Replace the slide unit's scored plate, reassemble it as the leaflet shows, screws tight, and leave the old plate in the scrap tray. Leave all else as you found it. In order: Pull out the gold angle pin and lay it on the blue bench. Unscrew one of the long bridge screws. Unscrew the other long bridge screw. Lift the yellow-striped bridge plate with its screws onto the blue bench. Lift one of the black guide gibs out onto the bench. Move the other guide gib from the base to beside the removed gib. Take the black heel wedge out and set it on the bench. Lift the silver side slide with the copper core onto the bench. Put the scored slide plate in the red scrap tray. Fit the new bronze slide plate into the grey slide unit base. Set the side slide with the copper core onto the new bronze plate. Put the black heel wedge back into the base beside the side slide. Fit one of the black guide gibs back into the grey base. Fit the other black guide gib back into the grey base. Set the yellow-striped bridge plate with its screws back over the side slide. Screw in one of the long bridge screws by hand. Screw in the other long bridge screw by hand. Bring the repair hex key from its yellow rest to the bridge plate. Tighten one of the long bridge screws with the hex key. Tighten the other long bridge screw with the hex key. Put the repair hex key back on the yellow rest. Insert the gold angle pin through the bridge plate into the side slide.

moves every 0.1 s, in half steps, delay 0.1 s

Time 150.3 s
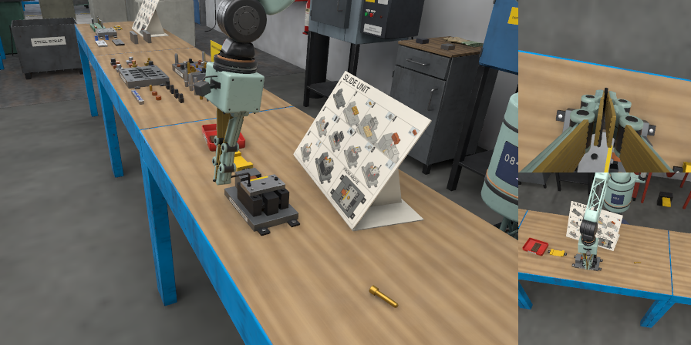C528 R478611465487599495460499592003e584463498

R493500542503572505500
R497498542504570503500
R504498541503568501500
R506498537503564501500
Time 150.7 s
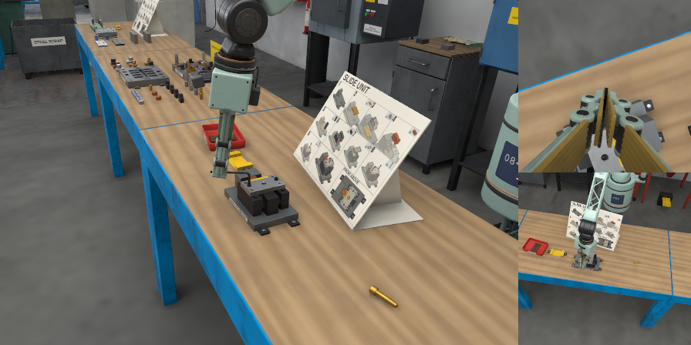C528 R477611473485599502508499600004e584462500

R510498536503560501500
R512498532504556500500
R514498531504554500500
R515498524504546500500
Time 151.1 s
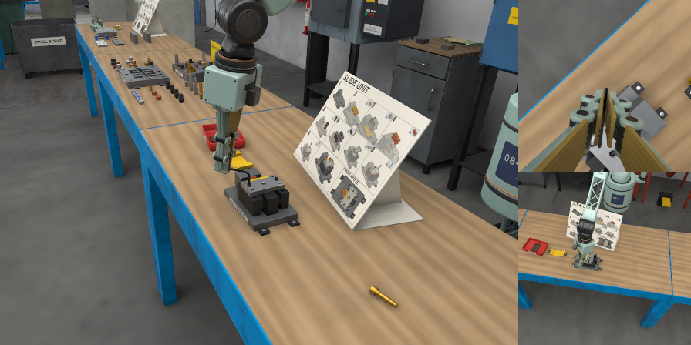C528 R478611480487599507546500589004e584462501

R510498515
hold
R503498505502506499500
hold
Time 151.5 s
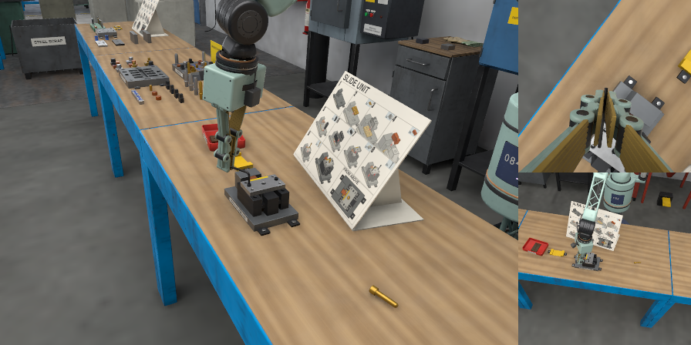C528 R480611482488599510557499582004e584462501

hold
R500498500503496501500
R498498496503488501500
R498498496
R497498499500496500500
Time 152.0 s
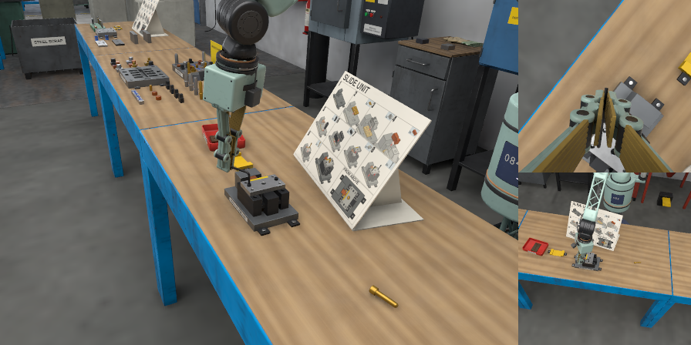C528 R479611481488599510555498584003e584462500

hold
hold
R500498500500498500510
hold
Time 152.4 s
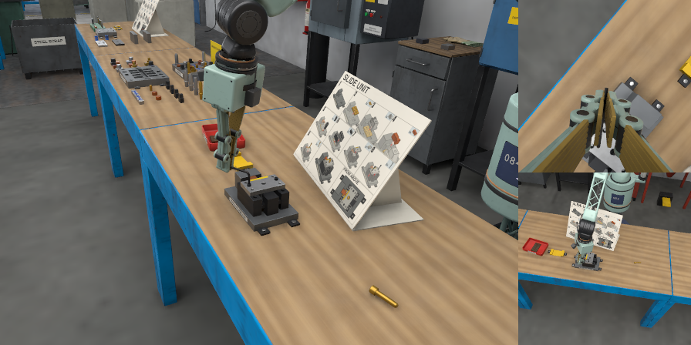C528 R479611481488599510553498585003e584462500

R500498500500500500500
hold
hold
hold
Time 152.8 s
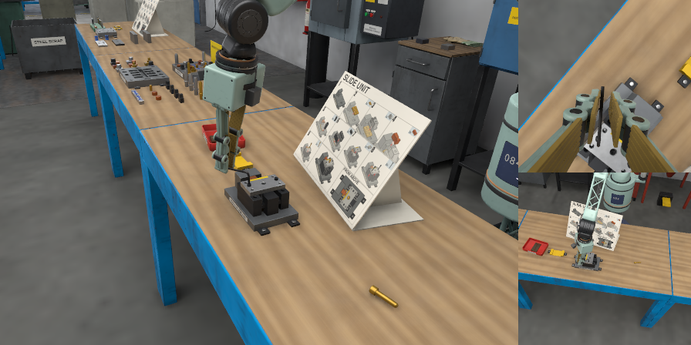C528 R479611481488599510553498585016e584462500

R500486500
R500474500497500499500
R502474504481496494500
R502486508464490487500
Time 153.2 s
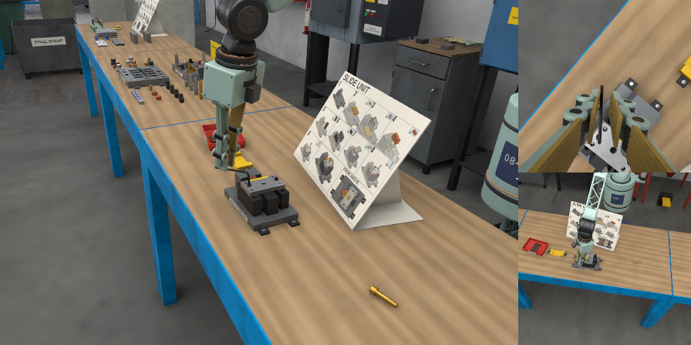C528 R479608481488599509553499585016e585460501

R500494513450488488500
R500496509445488491500
R505498509442490497500
R506502508442492501500
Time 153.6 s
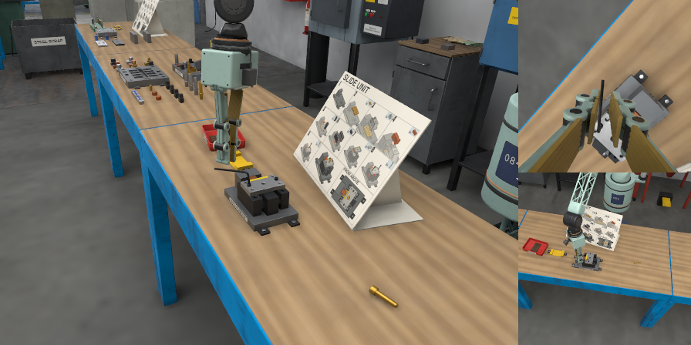C528 R480606483495598481547519586016e582460516

R509502509442494506500
R509504509443496512500
R509506509445502516500
R511504508449506520500
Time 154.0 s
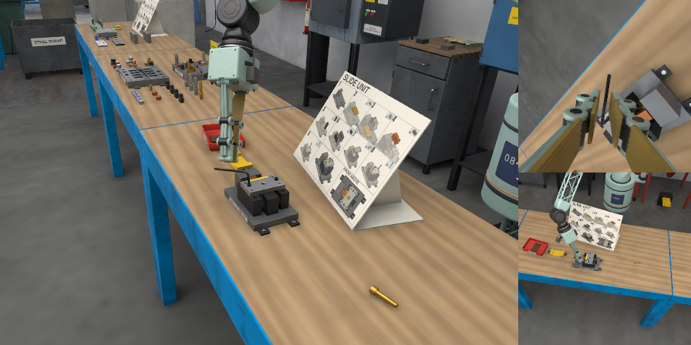C528 R482606484493584447542551575016e579461533

R509506504456510523500
R511506503461514525500
R511508503468516526500
R508512502478518527500
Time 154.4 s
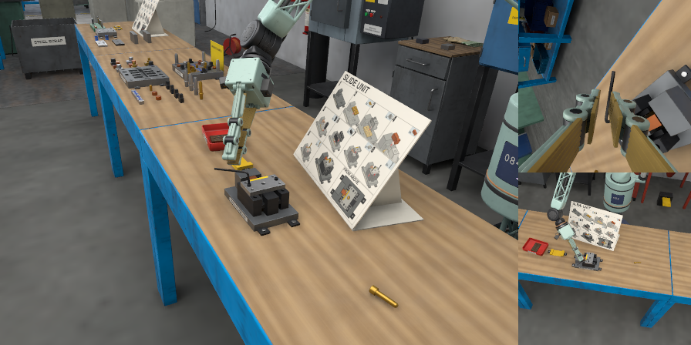C528 R484607484478563425536577554016e578463544

R505512502486516521500
hold
R501504502
hold
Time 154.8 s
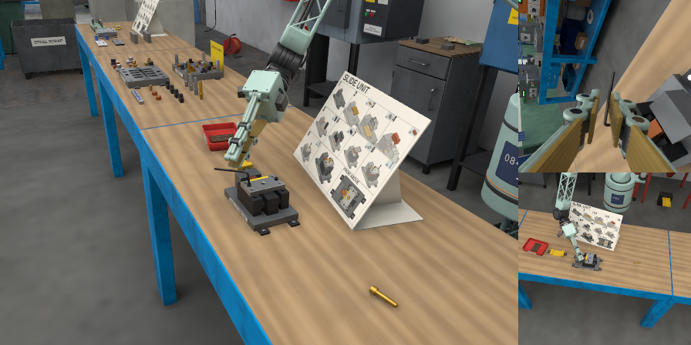C528 R485609485461550423529586541016e577465547

R502500499500500500500
hold
hold
hold
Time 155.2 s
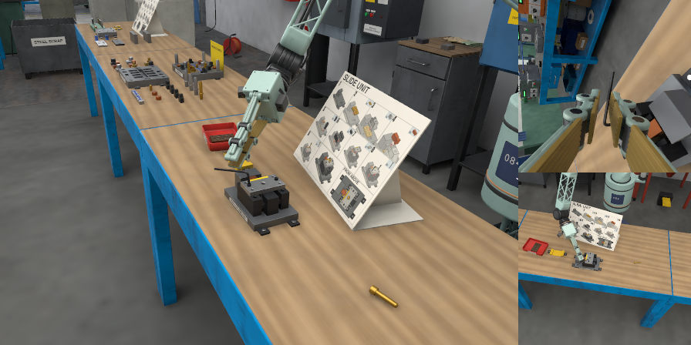C528 R485609485461550422529586541016e577465547

R494512492496490493500
R487522484493484488500
R483528482494486489500
R492516481
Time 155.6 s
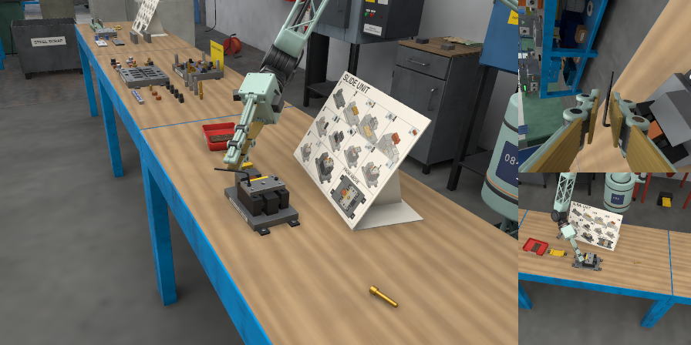C528 R484612483468550420530586541016e574470547

R496506488
hold
R500500500
hold
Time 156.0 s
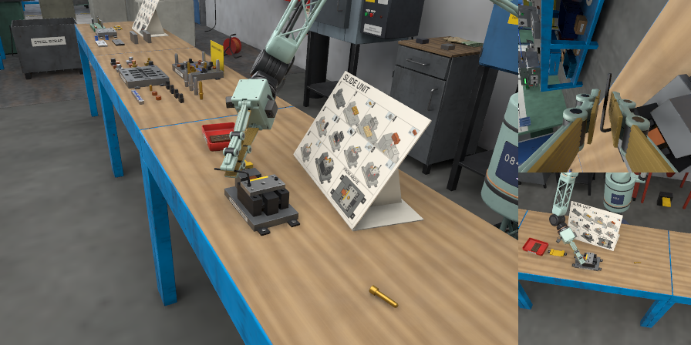C528 R483614481472549418531586541016e572474546

R500500500500500500484
R500500500
hold
hold
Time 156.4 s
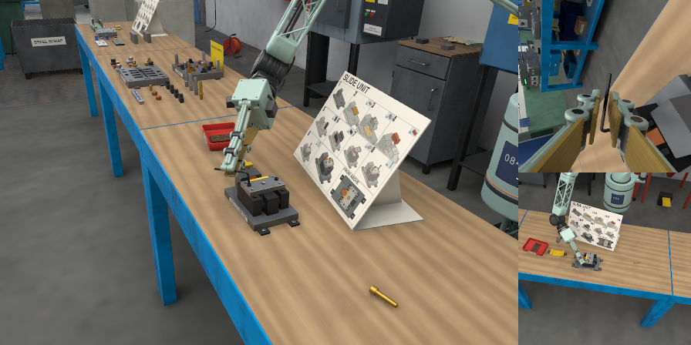C528 R483614481471549418531586541007e572473547

hold
hold
R500494500
R500490500
R500486500
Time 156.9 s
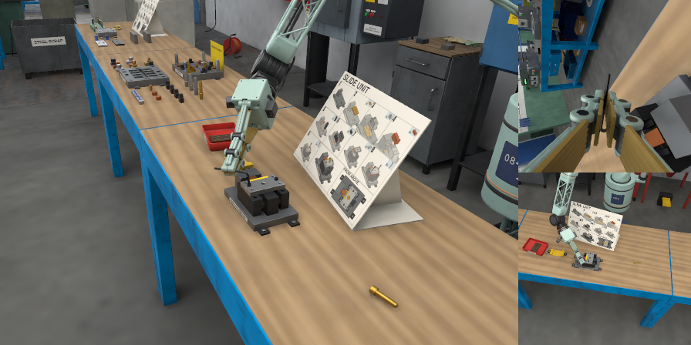C528 R483614481471549418530586541004e572473546

R500484500
R500474504499498498500
R499464514499496494500
R494472540500490479500
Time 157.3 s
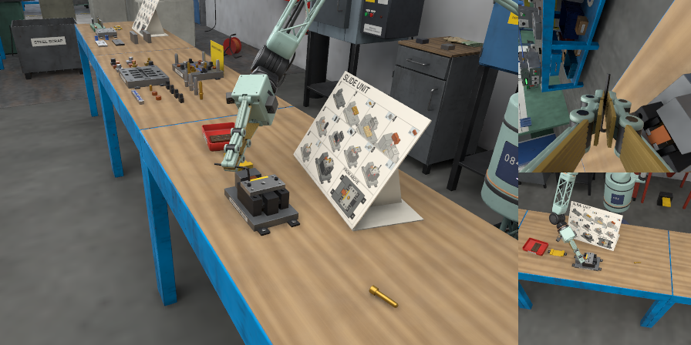C528 R483610481471549418531586541004e574471547

R493490565504484464500
R491512586511484456500
R491524593519486454500
R491528591530490455500
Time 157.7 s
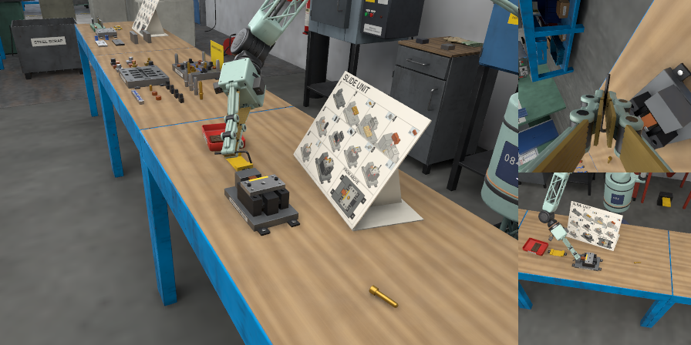C528 R482607493490557418545576547004e572474553

R491530591542494455500
R494528587553500458500
R492528588561504461500
R493528585571510463500
